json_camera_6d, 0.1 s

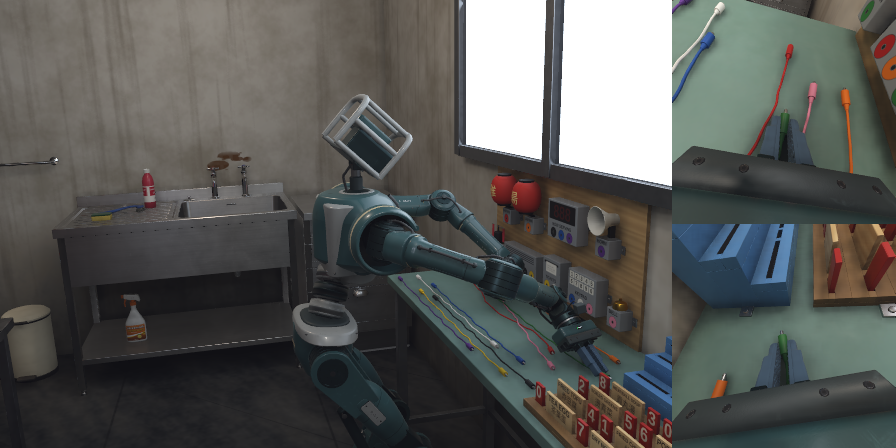R 643 356 1506, 37 76 -54, -90 13 -42, 12. L 526 228 2103, -10 47 88, 99 -8 15, 12. Base. Camera 717, -4 -98 -22
{"right": {"position": [0.643, 0.356, 1.506], "rotation": [0.245, -0.641, -0.727, -0.898, 0.132, -0.420], "gripper": 0.012}, "left": {"position": [0.526, 0.228, 2.103], "rotation": [-0.137, -0.881, 0.452, 0.986, -0.075, 0.151], "gripper": 0.012}, "base": [0.000, 0.000, 0.000]}

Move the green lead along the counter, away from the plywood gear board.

{"right": {"position": [0.638, 0.337, 1.500], "rotation": [0.247, -0.640, -0.728, -0.902, 0.123, -0.414], "gripper": 0.000}, "left": {"position": [0.521, 0.208, 2.098], "rotation": [-0.132, -0.881, 0.455, 0.986, -0.068, 0.155], "gripper": 0.000}, "base": [0.000, 0.000, 0.000]}
